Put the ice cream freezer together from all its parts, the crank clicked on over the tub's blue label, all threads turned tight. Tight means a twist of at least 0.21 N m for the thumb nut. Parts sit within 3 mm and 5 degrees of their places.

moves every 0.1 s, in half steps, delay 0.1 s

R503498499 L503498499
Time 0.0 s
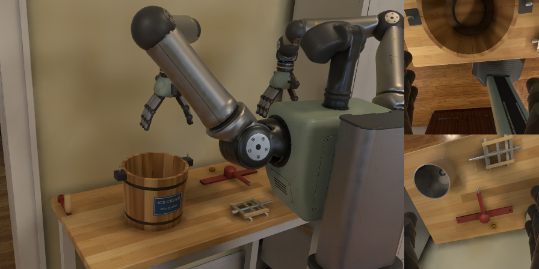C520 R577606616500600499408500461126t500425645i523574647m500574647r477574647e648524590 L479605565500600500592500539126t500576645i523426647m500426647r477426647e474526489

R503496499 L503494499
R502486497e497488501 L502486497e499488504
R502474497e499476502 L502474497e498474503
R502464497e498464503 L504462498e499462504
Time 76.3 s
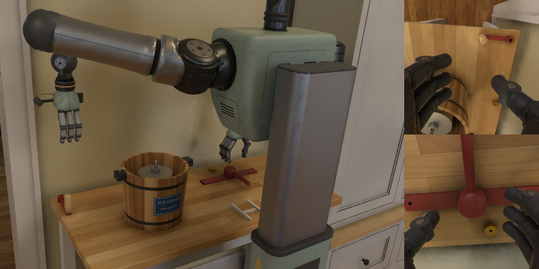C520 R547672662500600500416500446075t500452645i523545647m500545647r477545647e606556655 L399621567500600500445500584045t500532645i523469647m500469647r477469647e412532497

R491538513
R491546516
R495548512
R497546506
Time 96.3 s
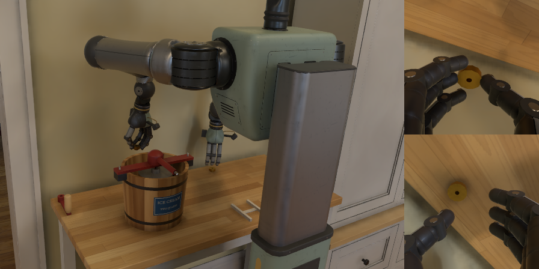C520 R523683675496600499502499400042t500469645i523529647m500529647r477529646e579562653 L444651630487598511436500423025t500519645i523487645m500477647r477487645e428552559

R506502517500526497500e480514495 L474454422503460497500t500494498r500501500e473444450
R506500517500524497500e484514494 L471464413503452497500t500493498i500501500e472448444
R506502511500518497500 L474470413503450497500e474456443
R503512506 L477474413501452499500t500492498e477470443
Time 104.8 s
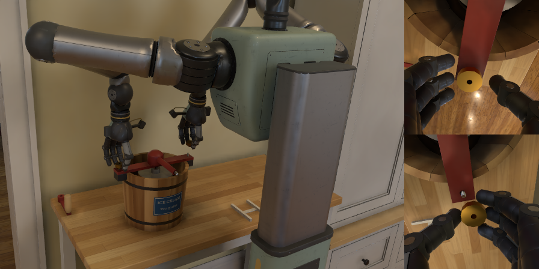C520 R499635601492599512450485586024t500480645i523514645m500522647r477514645e542506623 L442641562500600500566500425040t500530645i523472646m500472647r477472647e411539504

Rm500491497
Rm500490497
R501500496497500497500t500506498
R495506487484500491500
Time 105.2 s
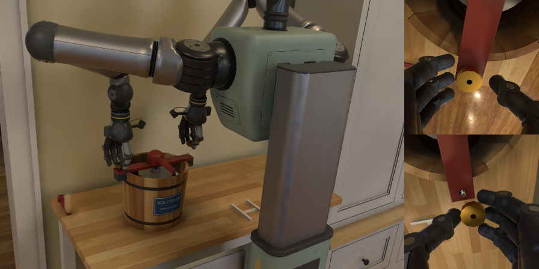C520 R499635601492599512450486586024t500480646i523515646m500522647r477514646e542506623 L442641562500600500566500425040t500530645i523472646m500472647r477472647e411539504

R491512483475500485500
R494514492483500489500
R498514496m500489497
R503512497499500501500
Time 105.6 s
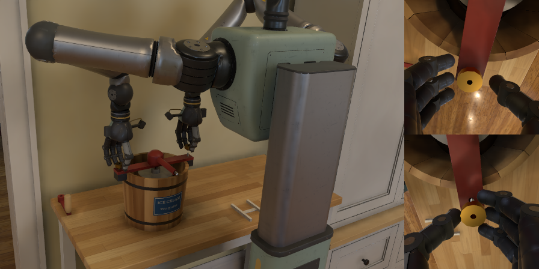C520 R497638598500600500450500586024t500480645i523515646m500522647r477514646e542510626 L442641562500600500566500425040t500530645i523472646m500472647r477472647e411539504

R504512498
R504512498
R503512500
hold
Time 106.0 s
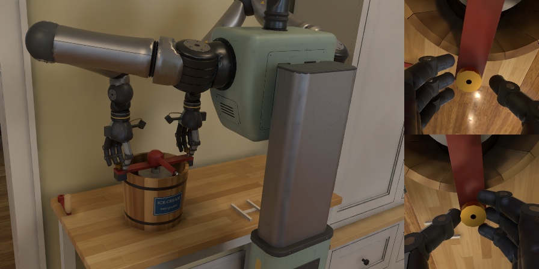C520 R497641598499600500450500586024t500480645i523515646m500522647r477514646e541513626 L442641562500600500566500425040t500530645i523472646m500472647r477472647e411539504

hold
hold
hold
hold
R503504500500502500500 Lt500498500i500502500m500502500r500502500
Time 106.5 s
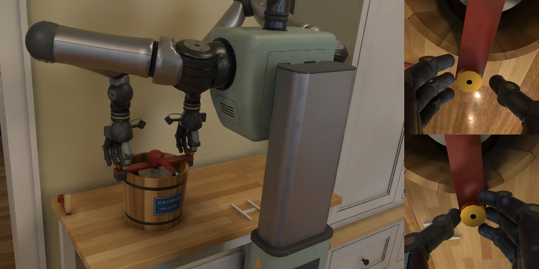C520 R497641598499600500450500586024t500480645i523515646m500522647r477514646e540513626 L442641562500600500566500425040t500530645i523472646m500472647r477472647e411539504

R503508500500504500500 L503498500499504501500t500495500i500505500m500506500r500506500
R503506500500504500500 L503498500499506501500t500491500i500509500m500509500r500509500
R503500500501506501500 L504498498500506500500t500490500i500509500m500505500r500505500
R503500500501506501500 L504498498500504500500t500496500i500504500m500499500r500505500
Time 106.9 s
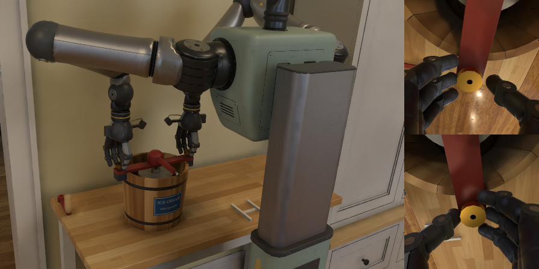C520 R497642598499600500452500588024t500480645i523515646m500521647r477514646e540514627 L442641562500600500564500423030t500524645i523478646m500476647r477479647e411539505

R503500500500508500500 L504498498500508500500t500496500i500504500r500504500
R503500500500526500500 L503500497500526500500t500496499i500501500m500505499r500502500e502494504
R503500500500548500500 L503500497500548500500t500488495i500505498m500510497r500505498
R501500499500578500500 L501498499500578500500t500481491i500509496m500515496r500509496
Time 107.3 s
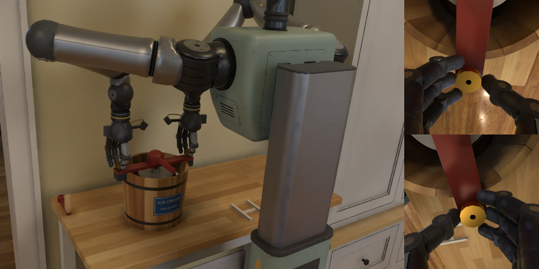C520 R497642598499600500465499594024t500480645i523515646m500521647r477514646e540515627 L442642562500600500552500415026t500519644i523482646m500475647r477482647e411538505

R501500499500600500500 L499498499499604499500t500483493i500508497e501496501
R499500499499610501500 L497496500499614499500m500515496r500506498
R499500499499612501500e505530518 L499496501499614499500t500487495m500516496r500502500
R500500500500614500500 L499496504499618499500t500488496
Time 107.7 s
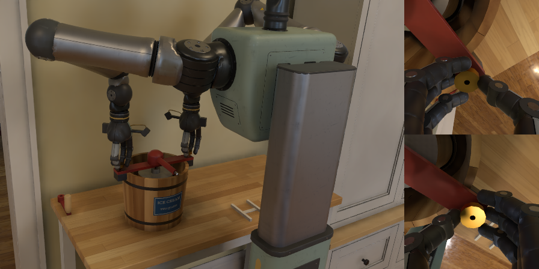C520 R497643598499600500539500592024t500480645i523515646m500521647r477514646e542521631 L441642561500600500478500402022t500515643i523491643m500475647r477491643e411537504

R500500500500610500500 L500498503500616500500t500489496i500500501m500516496e503490511
R499498501499614501500 L500498503499618501500t500490496i500499501m500514496r500499501e500496508
R499498501499612501500 L502498504497616500500t500492497i500498501m500512497r500498501
R500500503500614500500 L502498504499618499500t500493497i500498501r500497501
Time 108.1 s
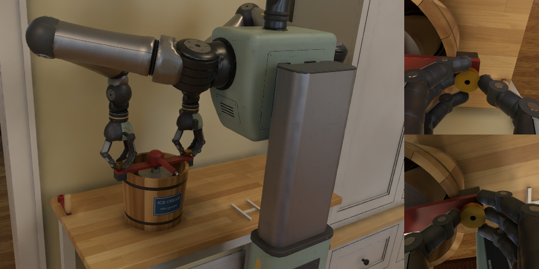C520 R496643598500600501595500532023t500480645i523515646m500521647r477514646e543527635 L441642562500600500411500454023t500516644i523490644m500476647r477490644e411536505

R500500503500614500500t500506498i500499500m500491497e503526508 L503498503499618499500t500494498i500498501
R501498501500614500500 L503498503497618500500t500495498i500498501r500498501
R501498501501614501500 L504498504499618501500
R502498504501614501500 L506498503500618500500
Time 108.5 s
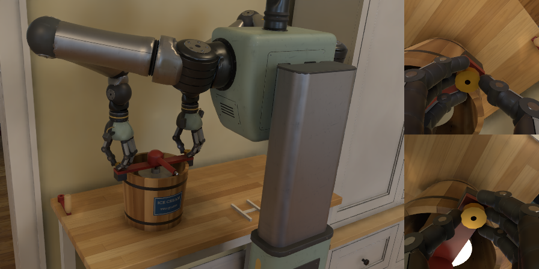C520 R496643599501600500586499450023t500481645i523515646m500522647r477514646e545533638 L441642563500600500408500540023t500517644i523488645m500476647r477488645e411536506

R502498504499614501500 L504498501499616499500
R503498503499612501500t500504499e507522507 L504498501499614499500
R503498503500612500500e500498500 L507498501499616501500e499506504
R503498503500612500500 L506498500500618500500
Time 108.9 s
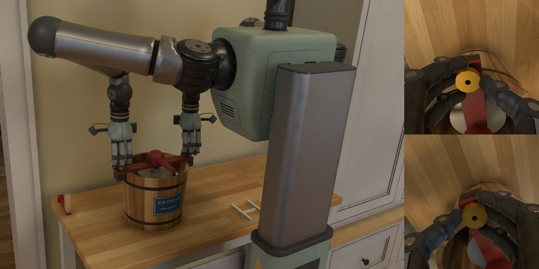C520 R497643599501600500519499402024t500481645i523514645m500523647r477514646e547540641 L442642564500600500472500596023t500517644i523488645m500476647r477487645e411536507

R503498503500614500500e504500504 L504498498499618499500
R503498503500612500500i500501500e501494501 L506498500497616500500
R503498503501612501500m500490498e504504504 L507498498499616501500
R504500501501612501500e503496503 L506498497499616499500
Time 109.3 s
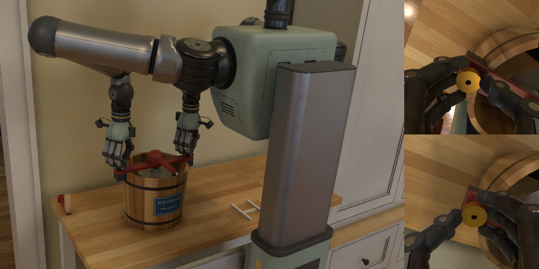C520 R497643599501600499438500421024t500481645i523515646m500523647r477514646e548539641 L442642563500600500557500582023t500518644i523488645m500477647r477487645e411536508

R504498501500612500500e501498501 L504498496499616499500e498510490
R504498501500614500500 L504498496499618499500
R504498498500610500500m500491497e504526504 L504498496499614499500
R504498501500586500500 L503498497500590500500
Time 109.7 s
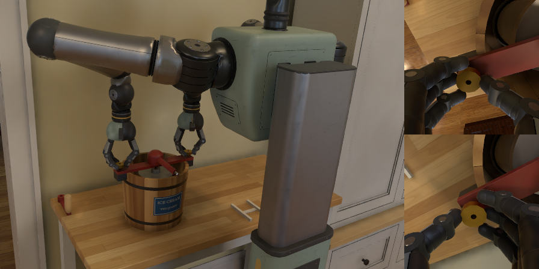C520 R497643599500600499400500494024t500481645i523515646m500522647r477514646e548541642 L443642563500600500600500509023t500518644i523488645m500477647r477487645e411537506

R504498501500562500500 L503498497500564500500
R504498501501532501500t500504499m500492498 L503498497500532500500
hold
R504498501500500500500m500491497 L503498500
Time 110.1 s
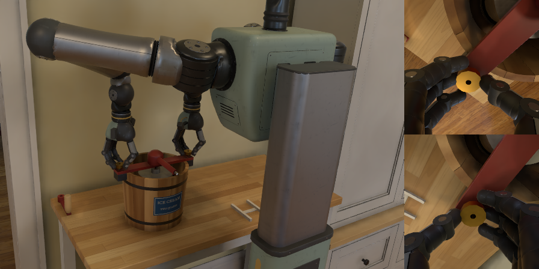C520 R497643598499600500405500532024t500480645i523515646m500522647r477514646e549545643 L443642562500600501595500469023t500518644i523488645m500477647r477487645e411537506

hold
R504500501t500503499m500494498 Lt500495499m500508498
R504500501500496500500t500501500m500498500 L503498500500498500500t500498500m500503500
R504498501500494500500t500499500m500501500 L503498500500496500500t500501500m500499500
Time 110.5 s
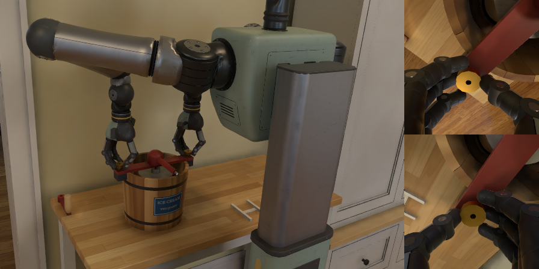C520 R497643599500600499405500532024t500480646i523515646m500522647r477514646e549545643 L443642562500600500595500470024t500518644i523488645m500477647r477487645e411537506

R503498500501494499500i500501500r500501500e493484496 L503500500500494500500i500499500r500499500
R504500498503492500500t500499500i500502500m500501500r500502500e490474493 L501500501499492501500i500498500r500498500
R503500497501478501500t500499500i500502500m500501500e491468492 L500498500500480500500t500501500i500498500m500499500
R501498499500460500500t500497500i500504500m500503500r500504500 L503498500501464501500t500503500i500496500m500497500r500496500
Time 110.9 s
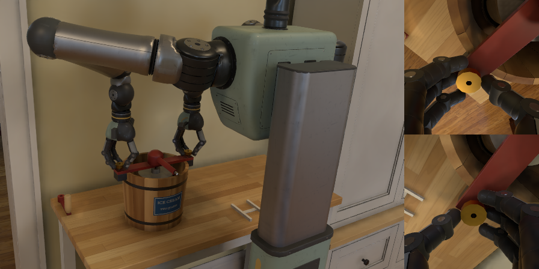C520 R497643599500600500404500526027t500479646i523516646m500524647r477515646e548542642 L443642563500600500597500476027t500520644i523487645m500475647r477486645e411537506

R503498500501430499500t500493499i500507500m500506499r500508500 L501498501501432501500t500508500i500490501m500494500r500490501
R504498501500400500500t500492499i500510501m500507499r500511501e494474492 L503498503501404501500t500511500i500488501m500494499r500488501e500502506
R503498503500386500500m500504500 L503498503501392501500t500508500i500490501m500497499r500490501
R500498503500384500500m500501500 L503496503501390501500t500504500i500494501
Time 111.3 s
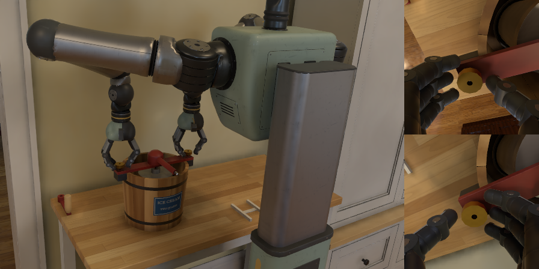C520 R497643599500600500406500467039t500473645i523524646m500529647r477524646e547536640 L442642563500600500595500532040t500528645i523477646m500470647r477477646e411538506

R500498500500386500500m500498500r500503500 L501498501501390501500m500501500e500504503
R501498501501384501500 L500498500501390501500m500502500
R500498500501386501500i500501500r500501500 L500498500501390501500i500499500r500499500
R500498500500386500500 L501498499501390501500e499504499
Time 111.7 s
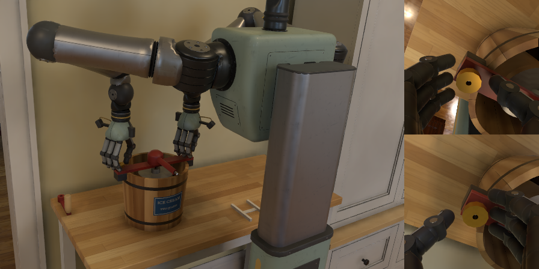C520 R497643599500600500463500407040t500470645i523527646m500529647r477528646e546531638 L442642563500600500541500591041t500530645i523473647m500471646r477473646e411539506

R500498500501382499500 L500498500501388501500
R500496500500382500500 L500498500501388501500
R500498497500386500500 L501498499501390501500e499502499
R500498497501384501500 L501498499501390501500
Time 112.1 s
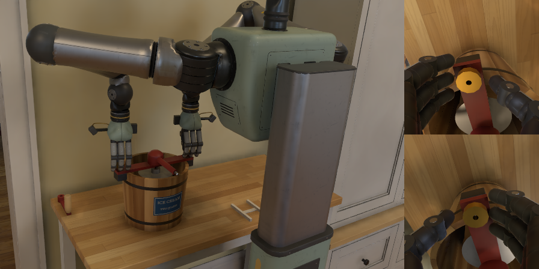C520 R496642599500600500548500413040t500470645i523528646m500528647r477528646e544525635 L441642563500600500459500591040t500530645i523472647m500472646r477472646e411541505

R503498497501386501500e486468474 L500498497501392501500
R503498497500384500500 L501498496501390501500
R501498496500384500500 L503496497501388501500e498502496
R501498496500384500500 L503498497501388501500
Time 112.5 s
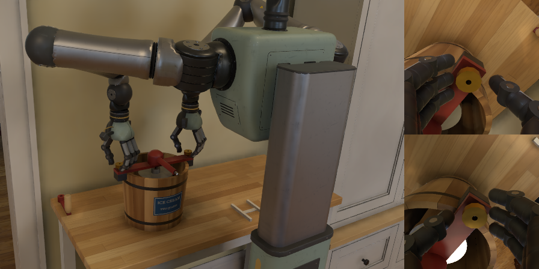C520 R496642599500600500598500480040t500470645i523528646m500528647r477528646e541518629 L441642563500600500405500532040t500530645i523472647m500472646r477472646e410542504

R504498496501384501500e491484483 L503498497501390501500
R506498497501384501500e497500497 L504498496501390501500
R506498497501384499500e500506503 L506498497501390501500
R507498498501386499500e499502499 L506498497503390500500
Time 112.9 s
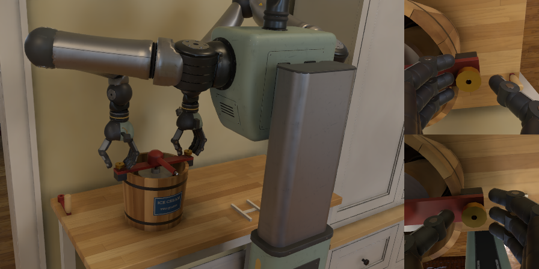C520 R496642598500600500578500562040t500470645i523528646m500528647r477528646e539515626 L441641562500600500413500451040t500530645i523472647m500472646r477472646e410542503

R504498498500386500500e499498499 L506498497503390500500
R504498498500386500500e500500500 L506498497501392501500
R507500498500386500500 L506498500500392500500
R507498501500386500500 L506498500501388501500e499500501
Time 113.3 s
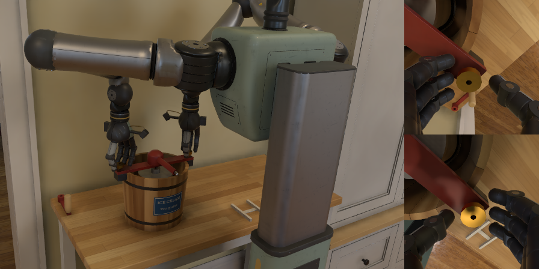C520 R497642598500600500503500600040t500470645i523528646m500528647r477528646e539514626 L442642562500600500477500403040t500530645i523472647m500472646r477472646e410543503

R504498501500412500500e498494496 L506498500501392501500
R504498498500438500500e502506507 L506498500501394501500
R504498498500470500500 L504498501500416500500
R504498501500490500500 L504498501500440500500
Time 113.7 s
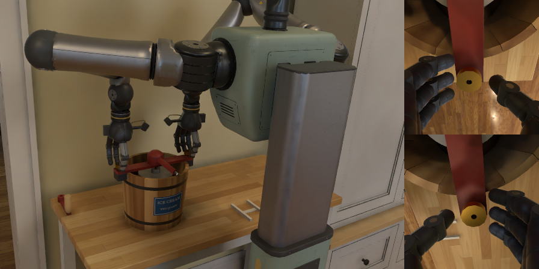C520 R497642598500600500447500585040t500470645i523528646m500528647r477528646e539513624 L442641562500600500553500415040t500530645i523472647m500472646r477472646e410544503

L504498498501470501500
hold
hold
hold
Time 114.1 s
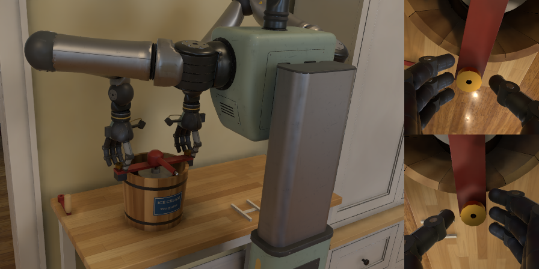C520 R497642598500600500445500584040t500470645i523528646m500528647r477528646e539512624 L442642562500600500569500428040t500530645i523472647m500472646r477472646e410544503

R501498499501502501500t500502500i500498500m500498500r500499500 L504498501500502500500t500499500i500502500m500501500r500501500
R501500499501504501500t500505500i500495500m500494500r500495500 L503498500500504500500t500495500i500505500m500505500r500505500
R503500500500506500500t500508500i500492500m500491500r500492500 L503498500500506500500t500492500i500508500m500508500r500508500
R503498500500506500500t500510500m500495500r500490500 L503498500500506500500t500490500i500505500m500511500r500510500
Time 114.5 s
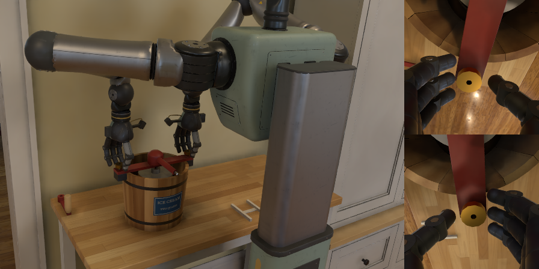C520 R497642598500600500447500585034t500473645i523525647m500525647r477525646e539513624 L442641562500600500567500426036t500528645i523475647m500474646r477475646e410544503

R503498497500506500500t500505500i500495500m500494500r500495500 L503498500500506500500t500496500i500505500m500499500r500504500
R503498497500508500500t500505500i500495500m500500499r500496500 L504498498500508500500t500495500i500505500m500498500r500504500
R503498497499526501500t500504498i500498499m500495498r500499499 L503498497500524500500t500496499i500502500m500504499r500501500
R501498496499548501500t500511495i500495498m500491497r500495498 L503498497500548500500t500487495i500505498m500511497r500506498
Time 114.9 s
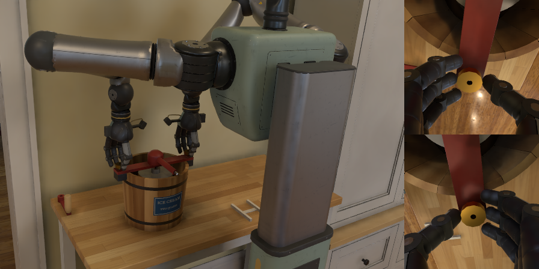C520 R497642598500600500453500588025t500480645i523518647m500523647r477518646e539513625 L442641562500600500562500422028t500521645i523482647m500475647r477482646e410544503

R500498497500576500500t500516493i500493497m500488496r500493497 L501498499500578500500t500485494i500506497m500512497r500507497
R499498499500600500500t500514494i500495498 L499498499497604500500t500490496i500503498m500509497r500504498e500492506
R497498500500612500500t500514495i500495499m500485496r500495499 L497498500497616500500t500493498i500501500m500509498r500501500
R499498501499612501500 L499498501499616499500t500493498i500500501m500511498r500500501
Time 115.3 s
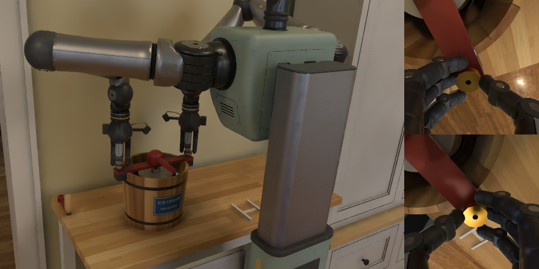C520 R496642597500600500514500599023t500483643i523512644m500524647r477512644e540517629 L442642562500600500502500400023t500518644i523486644m500477647r477487644e410544503

R499498504499614501500t500512495 L497498503499618499500t500491496i500501500r500501500e499492499
R499498504500616500500t500511496 L497498503499620499500t500489496i500502500m500512497r500502500
R500498503500612500500t500510497i500501501m500486497r500501501e506526514 L499498504499616501500t500488496i500503500m500513497r500503500
R502498504500616500500t500508497i500502501m500487497 L500498503499618501500i500503499r500502499
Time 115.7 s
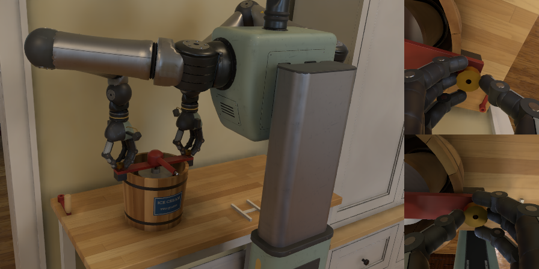C520 R496642598500600500584500555023t500483644i523510644m500524647r477510644e542525634 L441642562500600500424500434023t500517644i523487645m500477647r477488645e410543503

R502498504499616501500t500507498m500488497r500502501 L502498504499618499500e502496510
R502498504499614501500t500506498i500502501r500502501 L502498504499620499500t500491497i500501500m500513497r500501500
R504498504500614500500t500504499i500503501m500489498r500503501 L503498506499620501500t500493498i500499501m500512497r500499501e500494511
R503498503500612500500t500503499 L504500504499616501500t500495498i500498501m500512497r500498501
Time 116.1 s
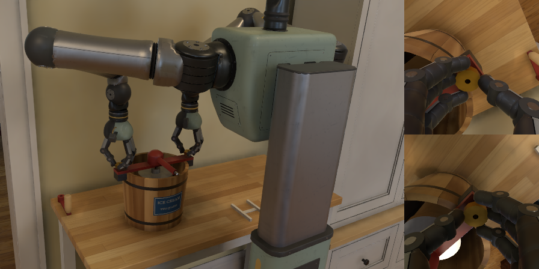C520 R496642599500600500596500472023t500483644i523512645m500524648r477512645e545531638 L441641563500600500402500518023t500517644i523489644m500476648r477490644e410542503

R503500503500612500500t500503499m500490498e507526510 L504500504499616499500t500496499i500497501m500511497r500498501e499492513
R504500504500614500500t500502499i500502500r500502500 L504498504499618499500t500497499r500497501
R506500503501616501500 L506498503500620500500i500498501m500510498
R504500501501614501500m500491497e504510504 L506500503500618500500t500498500e500494508
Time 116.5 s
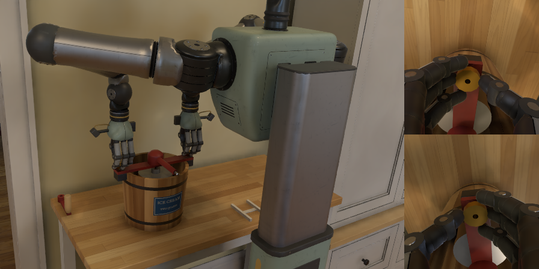C520 R496642599500600500541500409024t500482644i523514645m500524648r477514645e547537640 L441641564500600500452500588023t500517644i523487645m500476648r477487645e410540505

R504500501499612501500t500503499m500488497e501494501 L506500503499616501500i500499500
R506498500499612501500t500505498i500499500r500499500 L506498500500616500500i500499500
R506500500500614500500t500506498m500488497e500500500 L506500500499618499500t500499499m500509497r500499500
R506500500500616500500e500498500 L506500500499620499500i500499500
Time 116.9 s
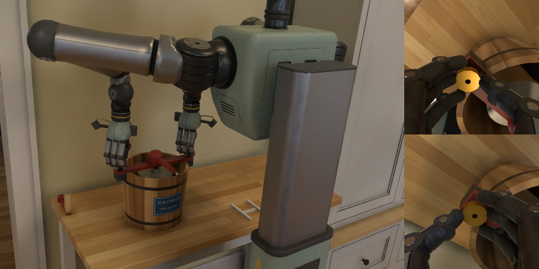C520 R497642599500600500458500409023t500482644i523515645m500523648r477514645e548539641 L442642564500600500538500593024t500518645i523485646m500476648r477487645e411538506

R504498498500612500500e500508500 L504498498500616500500t500499500m500508498r500499501
R504500498500614500500e497500497 L504498498500618500500t500497499m500510498
R504500498500614500500t500505498e497502497 L506500497499618499500t500494499i500501500r500501500
R503498497500608500500 L504498496499612499500t500494498e501492501
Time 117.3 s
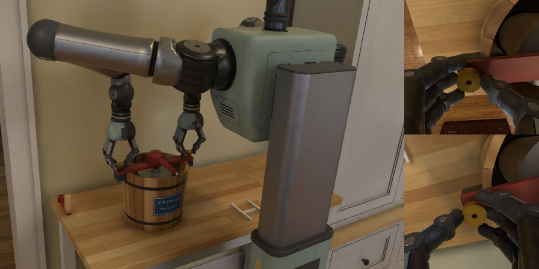C520 R497642599500600500404500472023t500482644i523514645m500523648r477514645e548539641 L442642563500600500595500530024t500519645i523485646m500477647r477485646e411538506

R503498497499588501500 L503498497499592499500t500495498
R504500498499562501500 L503500497500564500500
R504500498500532500500 L504500498500532500500t500497499i500499500m500508498r500499500
hold
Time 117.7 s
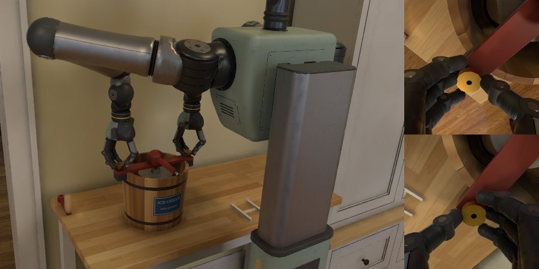C520 R497642598500600500404500529023t500481644i523514645m500522648r477514645e549543642 L443642563500600500596500471023t500519645i523486646m500478648r477486646e411537506

hold
Lt500496499
hold
Rt500503499m500495499 Lt500498499m500504499
R503498500500496500500t500499500m500499500 L503498500500498500500t500501500m500501500
R501498501500494500500i500501500m500501500r500501500 L503498500500494500500m500499500
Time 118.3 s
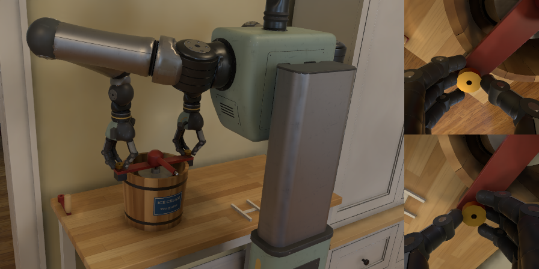C520 R497642598500600500405500531024t500481644i523514645m500523648r477514645e548543642 L443642563500600500595500469024t500519645i523485646m500477648r477485646e411537506

R501500501500494500500t500499500 L503498500500494500500t500501500i500499500r500499500
R503500500500488500500t500499500i500502500m500501500r500502500 L503500500500488500500t500501500i500498500m500499500r500498500
R503498500500474500500t500499500i500502500m500501500r500502500 L500500500500474503500t500502500i500498500m500499500r500497500
R501498501500446500500t500495500i500506500m500505500r500506500 L500498500500448503500t500505500i500494500m500495500r500494500
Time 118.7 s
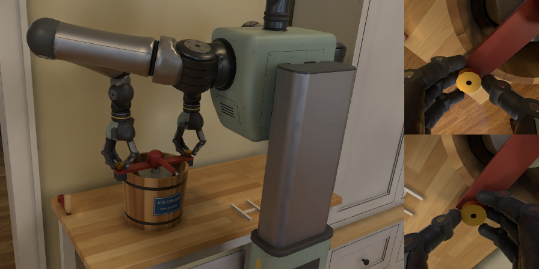C520 R497642598500600500403500525027t500479645i523515645m500524648r477515645e548543642 L443642563501600500597500475027t500520645i523484646m500476648r477485646e411537506

R501498501501414501500t500492500i500510501m500507499r500511501e494476495 L503498503501416501500t500509500i500490500m500493499r500490500e499500501
R501498501501394501500t500492500i500510501m500504499r500511501 L503498503503396500500t500509500i500490501m500495499r500490501
R503498500500388500500i500507501m500501499 L501498501501392501500t500506500m500499499
R503500500500386500500e493472490 L501498501501392501500t500502500m500502500e500502503
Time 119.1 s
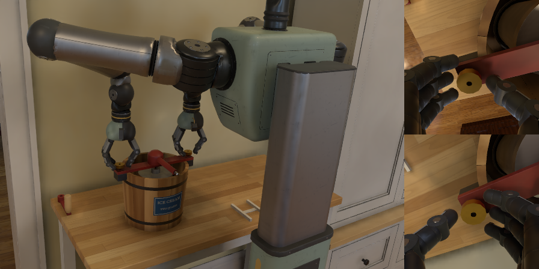C520 R497642599500600500406500466038t500473645i523524646m500529647r477524646e547538641 L442642563500600500595500532039t500527645i523475646m500470647r477476646e411538506

R500498500500382500500i500502500 L501498501501390501500m500502500
R499498501501382499500m500499500 L501498501501388501500
R499500501500386500500i500501500e490470485 L500498500501390501500
R500498500500386500500 L500498500501390501500e500502503
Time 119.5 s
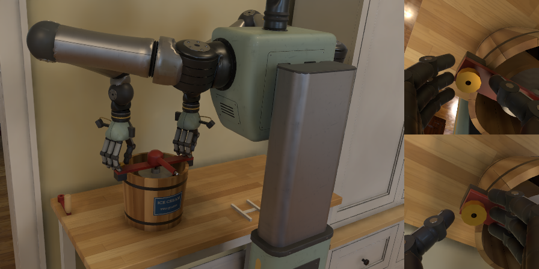C520 R497642599500600500465500406040t500470645i523527646m500529647r477527646e546532638 L442642564500600500541500591040t500530645i523472647m500472647r477473647e411539506

R501498499501386501500 L501498499501392501500
R503498497501384501500 L501498499501390501500
R500500497500384500500 L500498497501388501500e498504496
R499498499500384500500 L500498497501388501500
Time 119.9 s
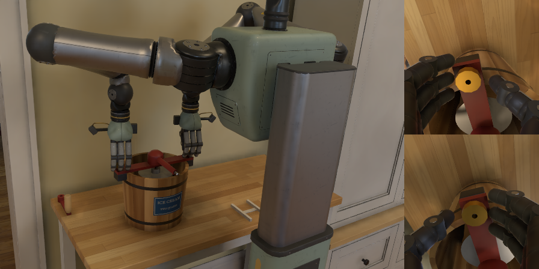C520 R496642599500600500548500413040t500470645i523527646m500528647r477527646e544525635 L441642564500600500461500592040t500530645i523472647m500472647r477473647e410540505

R500498497500382500500e486468474 L501498499501388501500
R504498496500384500500 L503498497501392501500
R504498496501386501500 L503498497501392501500e500502500
R503498497501386501500 L503498497503390500500
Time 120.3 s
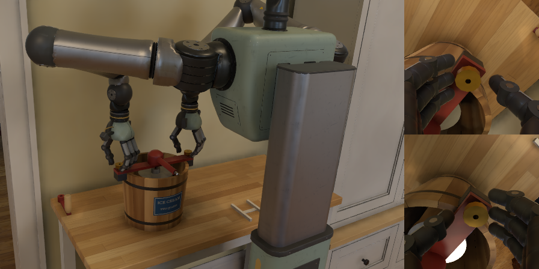C520 R496642599500600500598500482040t500470645i523527646m500528647r477527646e541519630 L441642563500600500405500532040t500530645i523472647m500472647r477473647e410542504

R504500496500384500500e491490486 L503498497503390500500
R504500496500386500500e497500497 L504498496500390500500
R504498498500384500500e499504501 L504498498501390501500
R506498500501386501500e498498496 L506498497501392501500
